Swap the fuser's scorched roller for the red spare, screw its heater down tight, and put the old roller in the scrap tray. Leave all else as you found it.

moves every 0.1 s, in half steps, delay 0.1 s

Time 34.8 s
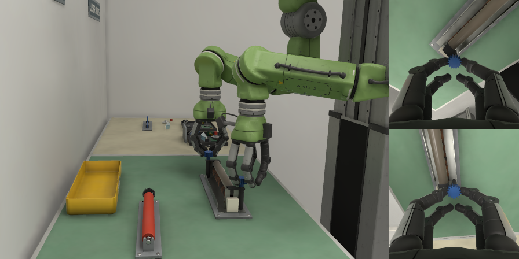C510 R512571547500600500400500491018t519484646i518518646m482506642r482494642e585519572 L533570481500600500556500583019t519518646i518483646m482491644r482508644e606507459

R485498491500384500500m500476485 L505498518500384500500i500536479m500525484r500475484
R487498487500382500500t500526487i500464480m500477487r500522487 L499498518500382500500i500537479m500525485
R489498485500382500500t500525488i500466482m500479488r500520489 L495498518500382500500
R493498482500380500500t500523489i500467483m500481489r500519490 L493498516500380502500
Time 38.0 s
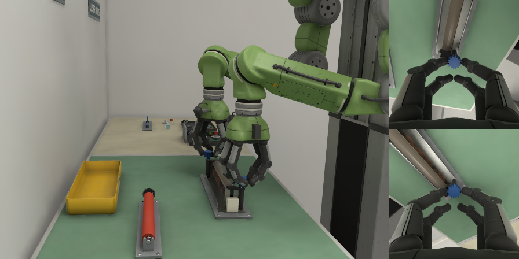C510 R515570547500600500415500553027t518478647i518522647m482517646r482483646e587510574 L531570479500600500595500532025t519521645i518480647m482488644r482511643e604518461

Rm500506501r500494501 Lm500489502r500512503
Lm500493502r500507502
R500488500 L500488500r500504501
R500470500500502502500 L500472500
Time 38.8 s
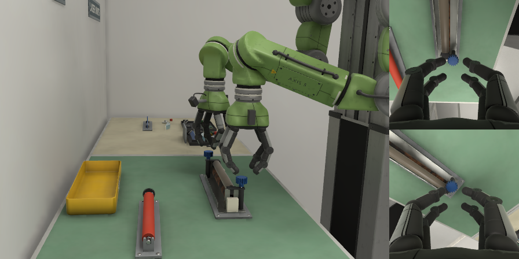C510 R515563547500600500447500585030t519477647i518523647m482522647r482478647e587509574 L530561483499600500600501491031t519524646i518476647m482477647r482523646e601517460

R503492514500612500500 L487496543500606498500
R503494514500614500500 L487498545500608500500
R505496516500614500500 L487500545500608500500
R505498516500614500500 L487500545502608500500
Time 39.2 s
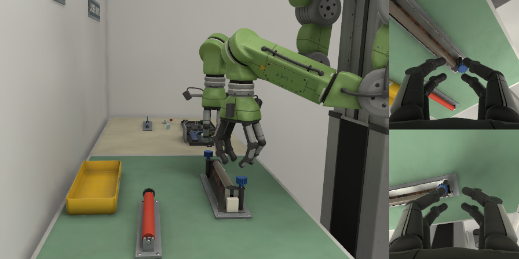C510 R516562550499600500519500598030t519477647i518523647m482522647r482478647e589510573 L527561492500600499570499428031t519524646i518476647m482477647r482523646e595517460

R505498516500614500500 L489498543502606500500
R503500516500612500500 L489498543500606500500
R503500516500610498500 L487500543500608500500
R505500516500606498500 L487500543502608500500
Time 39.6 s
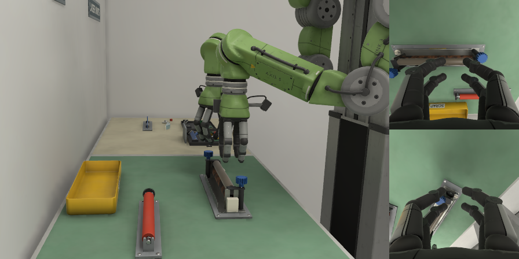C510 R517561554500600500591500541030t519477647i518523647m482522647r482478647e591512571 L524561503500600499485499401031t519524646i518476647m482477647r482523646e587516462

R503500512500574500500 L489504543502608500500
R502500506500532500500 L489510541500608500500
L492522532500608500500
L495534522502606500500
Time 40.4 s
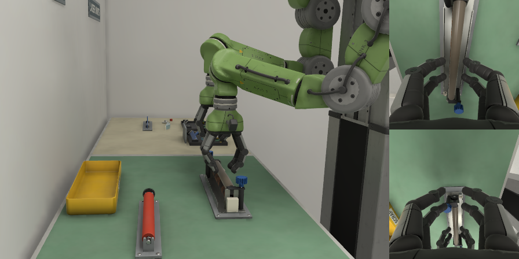C510 R517561556500600500600500508030t519477647i518523647m482522647r482478647e591513570 L521575513501600500400501491031t519524646i518476647m482477647r482523646e581516466

L502522498500502502500t499494500i500507500m500507500r500494500
Lt499489500i500511500m500510500r500490500
Lt500495499i500508498m500508498r500492498
Lt500500501i500501500m500501500r500499500
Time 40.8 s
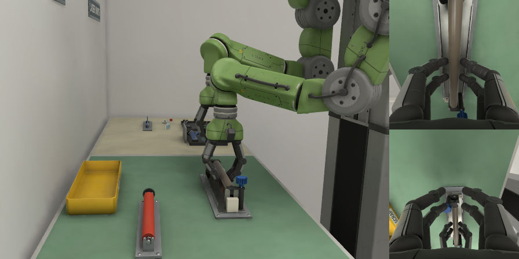C510 R517561556500600500600500508030t519477647i518523647m482522647r482478647e591513570 L521578513500600500400500492017t518516646i518483647m482484647r482517646e581517466

Lt500495498i500508497m500507497r500493497
Lt500484493i500523490m500522490r500477490
Lt500475488i500535481m500535481r500465481
Lt500474486i500537478m500537478r500463478
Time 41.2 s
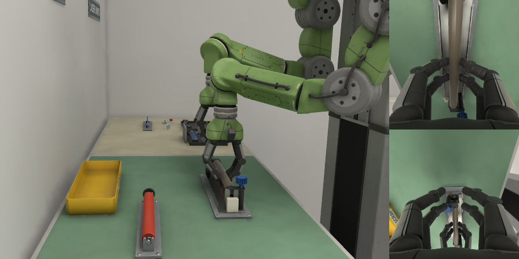C510 R517561556500600500600500508030t519477647i518523647m482522647r482478647e591513570 L521578513500600500400500492013t518515645i518486646m482486645r482515645e581517465

hold
hold
L500494500r500464479
L500492500
L500492500
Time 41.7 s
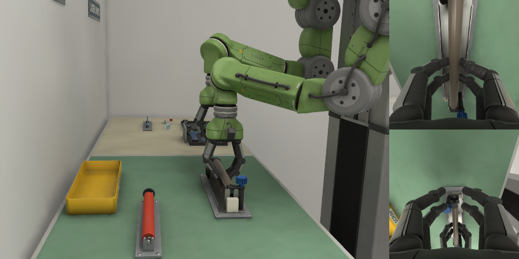C510 R517561556500600500600500508030t519477647i518523647m482522647r482478647e591513570 L521577513500600500400500491012t518514645i518486645m482486645r482515645e581517466

L500494498
L500496498
L500496500
hold
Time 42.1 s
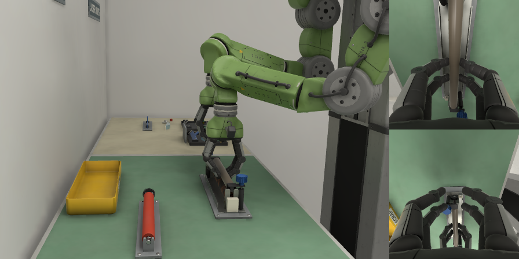C510 R517561556500600500600500508030t519477647i518523647m482522647r482478647e591513570 L521576513500600500400500491012t518514645i518486645m482486645r482514645e581517466

hold
hold
L502478496
L507460490
L518466463
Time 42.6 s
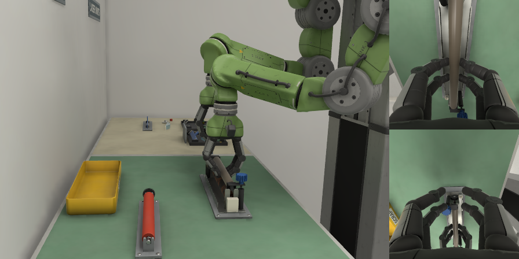C510 R517561556500600500600500508030t519477647i518523647m482522647r482478647e591513570 L521574513500600500400500492012t518514645i518486645m482486645r482514645e581516465

R502498494 L532482436
R506500476 L544492417
R505502454 L548498409
R507502430 L548500407
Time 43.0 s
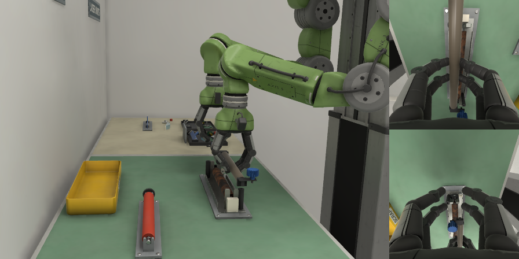C510 R518562553500600500600500508030t519477647i518523647m482522647r482478647e590513573 L528569498500600500400500492012t518514645i518486645m482486645r482514645e596513457

R508502412 L546500409
R508504404500500500500 L546500411
R508506404 L544502415
R508510406e468506496 L537502428e559486542
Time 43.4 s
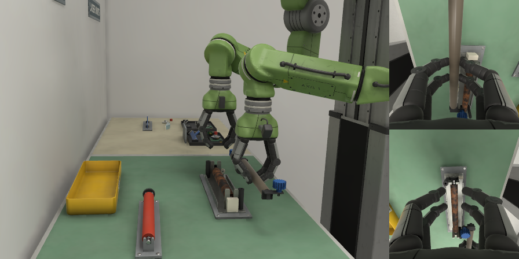C510 R519563533499600501600500509030t519477647i518523647m482522647r482478647e578517577 L539569478500600501400500492012t518514645i518486645m482486645r482514645e615507460

R506518412e476494494 L527500448e539496541
R504542432 L514500473
R503568456
R501572480
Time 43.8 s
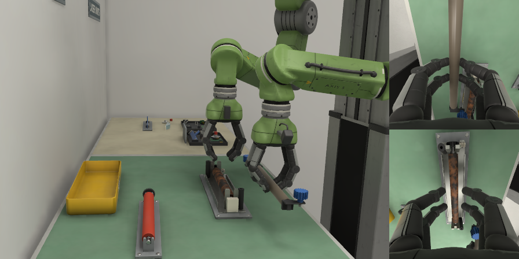C510 R521570517500600501600500508030t519477647i518523647m482522647r482478647e570517574 L544569469500600500400500492012t518514645i518486645m482486645r482514645e620506465

R498562494
R498546502
R502530502
R502516502
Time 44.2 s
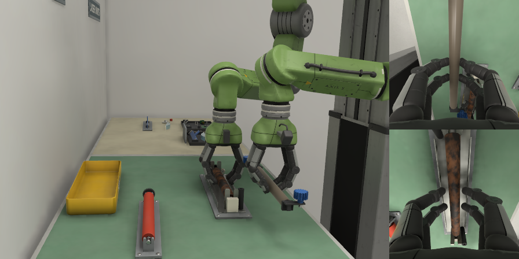C510 R521582515500600501600500508030t519477647i518523647m482522647r482478647e570519574 L543570469500600500400500492012t518514645i518486645m482486645r482514645e620506465

hold
hold
Rt500504500i500497500m500497500r500503500 L500498500
Rt500509500i500491500m500492500r500508500
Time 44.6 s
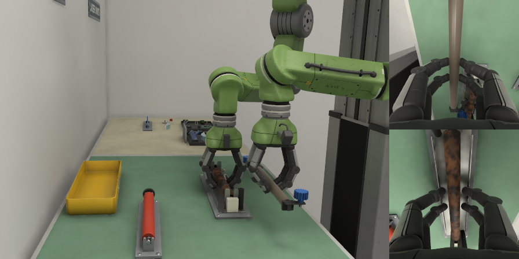C510 R521583515500600500600500508030t519477647i518523647m482522647r482478647e570519574 L543570469500600500400500492012t518514645i518486645m482486645r482514645e620506465

Rt500504499i500495499m500496499r500504499
Rt500512496i500483494m500483494r500517494
Rt500521490i500470485m500470485r500529486
Rt500527485i500463478m500462478r500537478
Rt500526486i500464479r500536479
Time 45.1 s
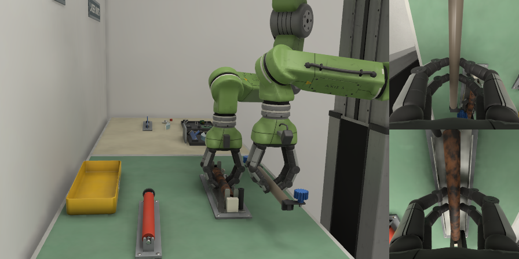C510 R521583515500600500600500508018t519483646i518517646m482517646r482483646e570519574 L543569469500600500400500492012t518514645i518486645m482486645r482514645e620506465

Rm500464479
hold
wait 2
R500478500
R500458500
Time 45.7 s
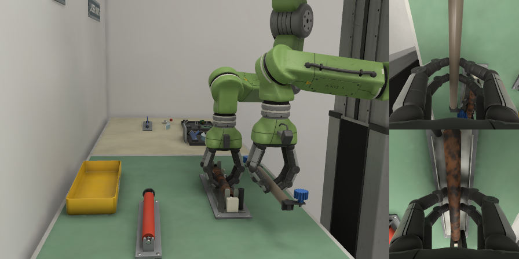C510 R521583515500600500600500508016t519484646i518517646m482517646r482484645e570519574 L543569469500600500400500492012t518514645i518486645m482486645r482514645e620506465

R500440500
R494430500
R468436502
R438454502
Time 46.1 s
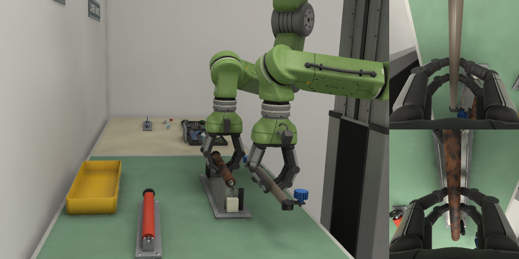C510 R520571515500600500600500508016t519484646i518517646m482517646r482484645e570517573 L543569469500600500400500492012t518514645i518486645m482486645r482514645e620506465

R416476500
R404492502
R398496503500498500500
R398498503
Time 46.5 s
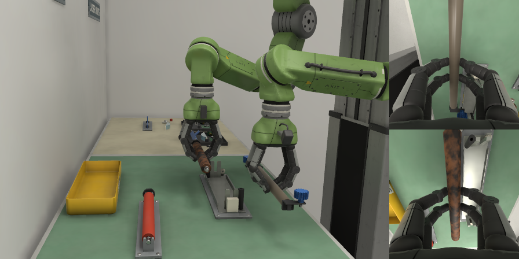C510 R500565516500600500600500509016t519484646i518517646m482517646r482484645e558516561 L543569469500600500400500492012t518514645i518486645m482486645r482514645e620506465

R400498503 Lt500476488i500537477m500535479
R402496504
R400496503
R400496503
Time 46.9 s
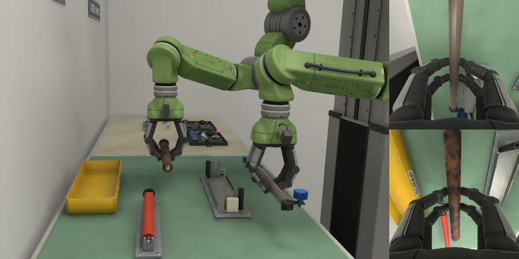C510 R481565516501600500600499509016t519484646i518517646m482517646r482484645e546514555 L543569469500600500400500492012t518514645i518486645m482486645r482514645e620506465

R400498503502498502500
R400498501
R400496501
R404498504
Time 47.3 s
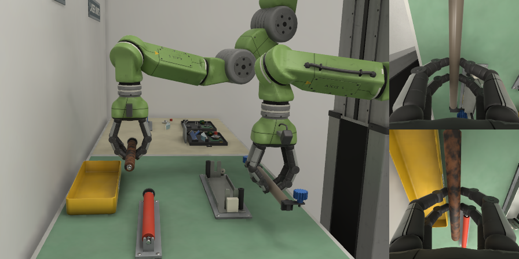C510 R458566517501600501599499510016t519484646i518517646m482517646r482484645e527509548 L543569469500600500400500492012t518514645i518486645m482486645r482514645e620506465

R418512503
R434526502
R462538500
R486540499
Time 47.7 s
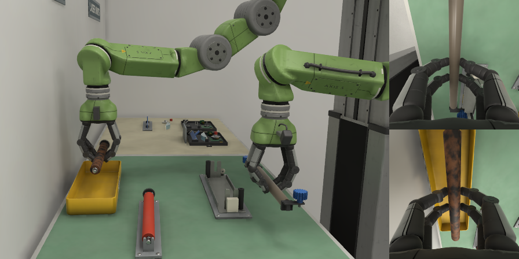C510 R438570518501600501599499510016t519484646i518517646m482517646r482484645e509498544 L543569469500600500400500492012t518514645i518486645m482486645r482514645e620506465

R502528500
hold
hold
R502496500498498502500
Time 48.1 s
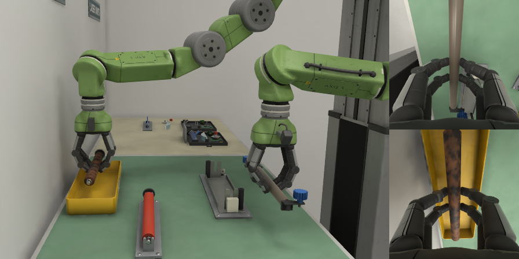C510 R438575518501600501599499510016t519484646i518517646m482517646r482484645e508498544 L543569469500600500400500492012t518514645i518486645m482486645r482514645e620506465

hold
R500498500
hold
R504500498
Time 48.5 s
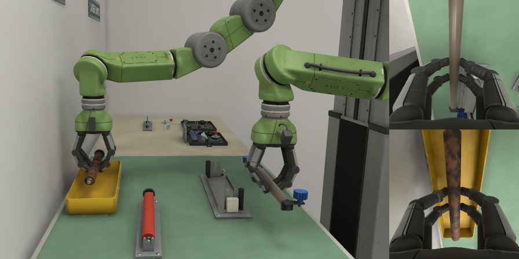C510 R437575517500600500599500511016t519484646i518517646m482517646r482484645e509499544 L543569469500600500400500492012t518514645i518486645m482486645r482514645e620506465

R509510487
R514524475502500500500
R511540481
R507548492
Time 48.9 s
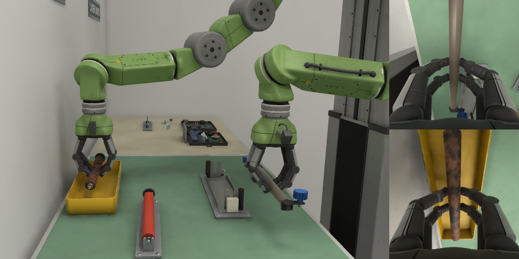C510 R439579514500600501599500511016t519484646i518517646m482517646r482484645e508498542 L543569469500600500400500492012t518514645i518486645m482486645r482514645e620506465

R502538500
R502522502
R502508502
hold
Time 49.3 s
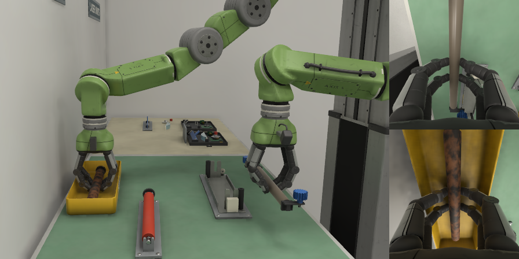C510 R439587513500600501599500511016t519484646i518517646m482517646r482484645e506496541 L543569469500600500400500492012t518514645i518486645m482486645r482514645e620506465

hold
Rt500524488m500463478r500535480
hold
hold
hold
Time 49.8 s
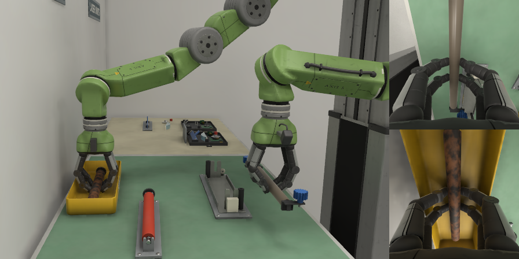C510 R439587513500600501599500511016t519484646i518517646m482517646r482484645e506496541 L543569469500600500400500492012t518514645i518486645m482486645r482514645e620506465

hold
R504498502
hold
R502496502
hold
R500498502t500513495i500480492m500480492r500519492
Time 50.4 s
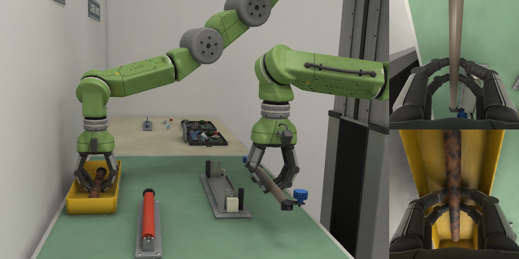C510 R439587514500600501599500511016t519484646i518517646m482517645r482484645e506496541 L543569469500600500400500492012t518514645i518486645m482486645r482514645e620506465

Rt500501500i500499500m500499500r500501500
Rt500499500i500501500m500501500r500499500
Rt500499500i500501500m500501500r500499500
Rt500498499i500501499m500501499r500499499
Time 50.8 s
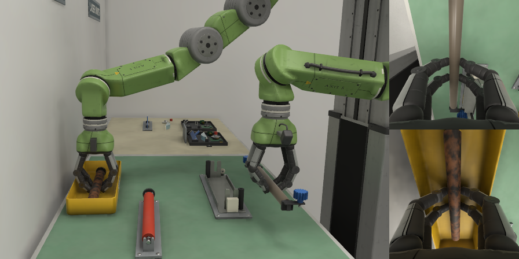C510 R439587514500600501599500511021t519482646i518519646m482519646r482482646e505496541 L543569469500600500400500492012t518514645i518486645m482486645r482514645e620506465

Rt500498500i500502500m500501500r500498500
Rt500498500m500502500r500498500
Ri500501500
R504490500t500499500i500501500m500501500r500498500
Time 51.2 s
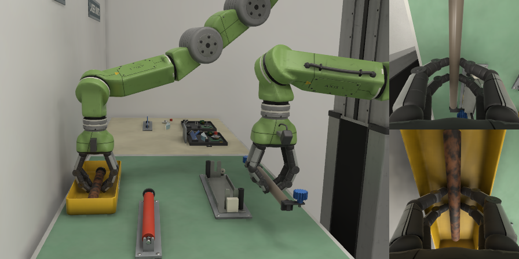C510 R439587514500600501599500511024t519480646i518520646m482520646r482481646e505496541 L543569469500600500400500492012t518514645i518486645m482486645r482514645e620506465

R504472500
R502448500t500499500i500501500
R504426498t500499500i500501500m500501500
R517422483t500496500i500503500m500503500r500497500
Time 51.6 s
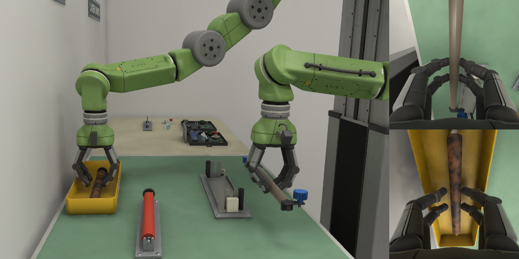C510 R439579513500600501599500511026t519479646i518521646m482521646r482479646e510499542 L543569469500600500400500492012t518514645i518486645m482486645r482514645e620506465

R535434458r500496501
R550456437m500503501
R559478424
R563492420500502500500i500501500
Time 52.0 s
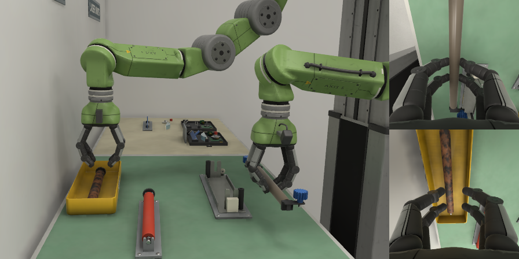C510 R446567505499600501599501511032t519476646i518524646m482524646r482476646e515501540 L543569469500600500400500492012t518514645i518486645m482486645r482514645e620506465

R564498418
R563500420498502498500
R563498422
R563498422
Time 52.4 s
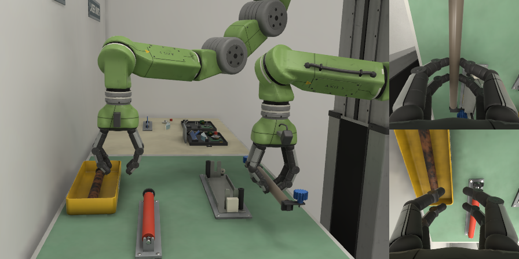C510 R459567487499600501600500510033t519475646i518525646m482525647r482475647e521502533 L543569469500600500400500492012t518514645i518486645m482486645r482514645e620506465

R561500422
R557506428498502500500
R550520439
R535532460
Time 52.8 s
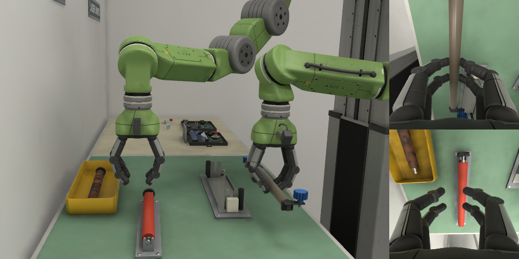C510 R472567470500600501600500509033t519475646i518525646m482525647r482475647e526501526 L543569469500600500400500492012t518514645i518486645m482486645r482514645e620506465

R517542483
R506536496
R502516502
hold
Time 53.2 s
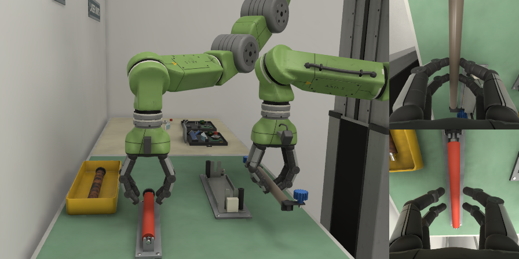C510 R477576464500600500600500509033t519475646i518525646m482525647r482475647e526500522 L543569469500600500400500492012t518514645i518486645m482486645r482514645e620506465

hold
hold
hold
R504520500t500501500i500498500m500498499r500502500
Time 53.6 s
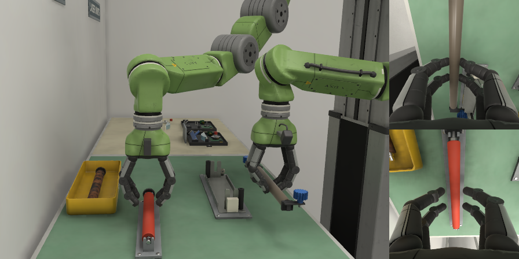C510 R477576464500600500600500509033t519475646i518525646m482525647r482475647e527501522 L543569469500600500400500492012t518514645i518486645m482486645r482514645e620506465

R506538500t500505499i500492498m500490497r500509498
R506538500t500501501i500499501m500498500r500502500
R502528500t500506499i500491498m500490498r500510498
R502516502t500499501i500503501m500503501r500497501
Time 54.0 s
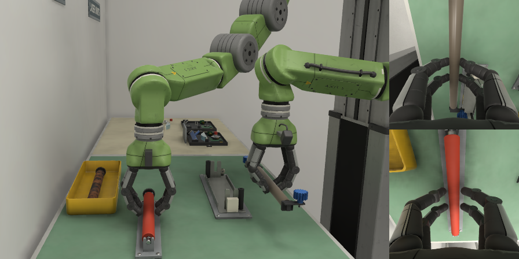C510 R478582464500600500600500509026t519478646i518520646m482520645r482480646e526500521 L543569469500600500400500492012t518514645i518486645m482486645r482514645e620506465

hold
Rm500505501r500494501
Rt500502500i500498500m500499500r500502500
Rt500507500i500491500m500491500r500506500
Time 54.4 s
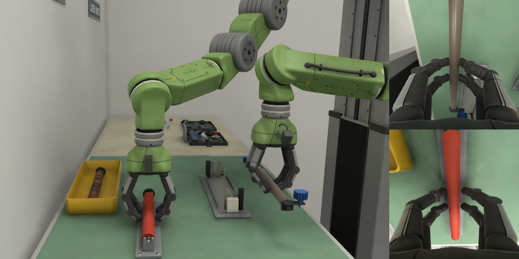C510 R478584464500600500600500509029t519478647i518522646m482522646r482478647e525500521 L543569469500600500400500492012t518514645i518486645m482486645r482514645e620506465

Rt500505500i500490500m500490500r500510500
Rt500502500i500496500m500496500r500505500
Rt500506498i500493497m500493497r500507497
Rt500517493i500478490m500477490r500522490
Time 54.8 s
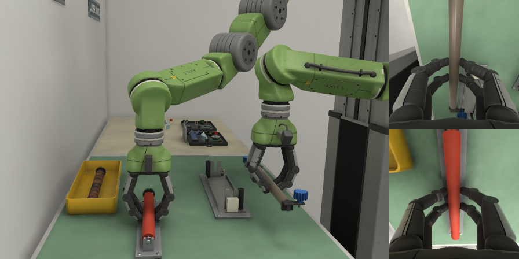C510 R478584464500600500600500509021t519481647i518518647m482518647r482482647e525500521 L543569469500600500400500492012t518514645i518486645m482486645r482514645e620506465

Rt500526487i500465480m500465480r500535480
Rt500528485i500462477m500462477r500538477
Rr500537478
hold
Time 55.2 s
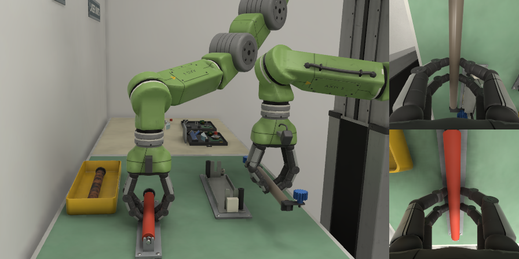C510 R478584464500600500600500509017t519484646i518517646m482517646r482484646e525500521 L543570469500600500400500492012t518514645i518486645m482486645r482514645e620506465

Rr500536479
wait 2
R502498502500500500500 Li500537476m500535480r500464478
R502494502
R502478502
R504458504
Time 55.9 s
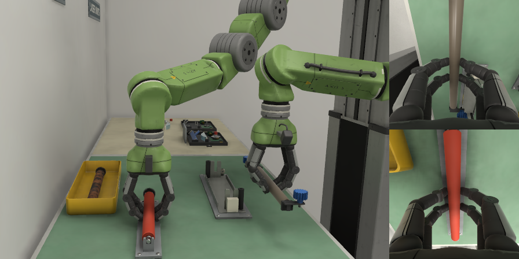C510 R478584464500600500600500509017t519484646i518517646m482517646r482484646e526500521 L543569469500600500400500492012t518514645i518486645m482486645r482514645e620506465

R511436515
R524420530
R543428551
R558450568
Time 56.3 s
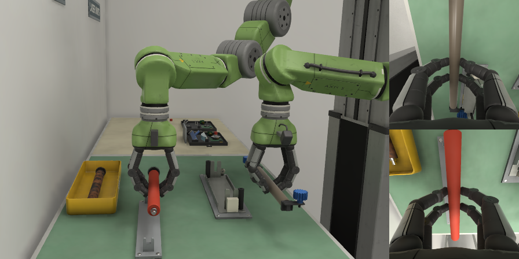C510 R481569468499600500600501509017t519484646i518517646m482517646r482484646e530504526 L543570469500600500400500492012t518514645i518486645m482486645r482514645e620506465

R567474581
R569488583
R571496585
R571498585
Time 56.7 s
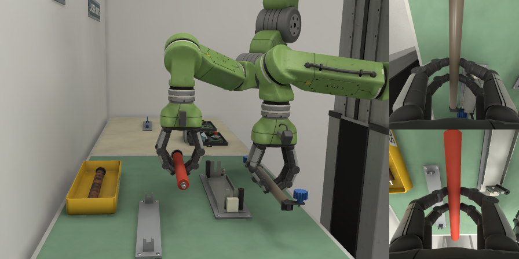C510 R495564485499600499600501509017t519484646i518517646m482517646r482484646e543512541 L543569469500600500400500492012t518514645i518486645m482486645r482514645e620506465

R571500585
R571502585
R569502585
R567504581
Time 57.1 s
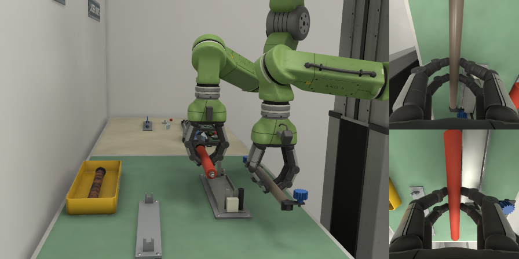C510 R510564503499600499600501509017t519484646i518517646m482517646r482484646e558516559 L543569469500600500400500492012t518514645i518486645m482486645r482514645e620506465

R554518566
R537532547
R519534523
R506526506
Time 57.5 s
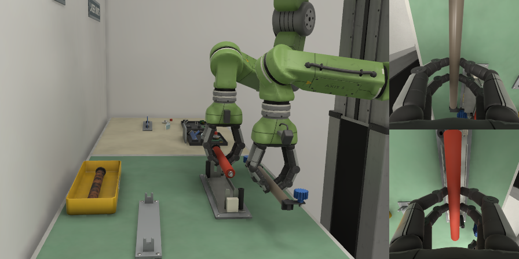C510 R521570516500600500600500509017t519484646i518517646m482517646r482484646e570517574 L543569469500600500400500492012t518514645i518486645m482486645r482514645e620506465

R502514500
hold
R500498500
hold
hold
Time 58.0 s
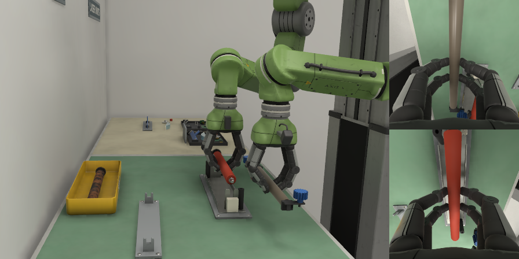C510 R521572516500600500600500509017t519484646i518517646m482517646r482484646e570517574 L543569469500600500400500492012t518514645i518486645m482486645r482514645e620506465

R500502500
R500504500
R500506500500498500500
R500508500
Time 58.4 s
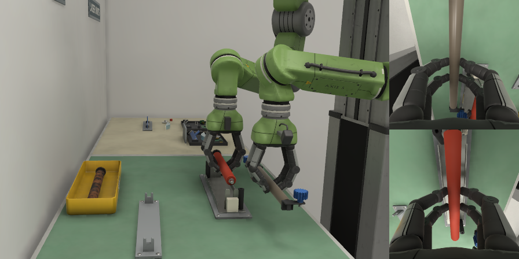C510 R521572516500600500600500509017t519484646i518517646m482517646r482484646e570517574 L543569469500600500400500492012t518514645i518486645m482486645r482514645e620506465

R500510502t499526487
R502510502
R502510502
R500510500
